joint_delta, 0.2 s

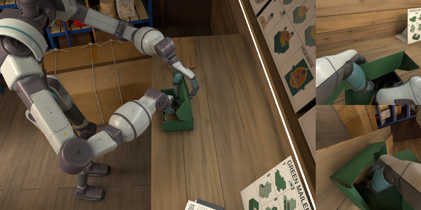R joints 57 45 -71 106 53 -44 -57, 664 -87 46, 66 -7 -75, -15 96 -23, 0, tips 21 51 153, 34 64 155, 9 64 154. L joints 49 29 -49 105 38 -73 66, 674 -21 130, -12 -44 -89, -99 -4 15, 45, tips 21 -33 153, 34 -97 155, 9 -99 154. Torso joints 561. Base. Camera 694 -1173 1278, -9 68 -73, 100 7 -5

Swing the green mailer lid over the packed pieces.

R503495499490505502494500t500501499i501500500m500499500 L501499500498504499499497t500498500i500502500m500501500 B500500500
